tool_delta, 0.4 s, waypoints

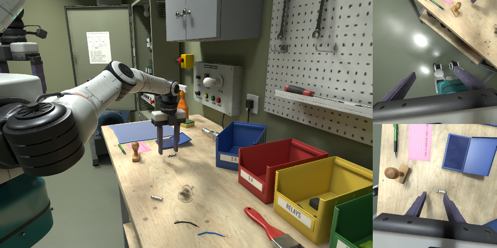R -78 401 943, -5 100 5, 90 2 44, 56. L -486 147 734, 0 100 0, 93 0 -37, 128. Camera 442, 0 29 96, 100 1 0

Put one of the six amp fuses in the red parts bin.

R518522501497513499500 L500500500
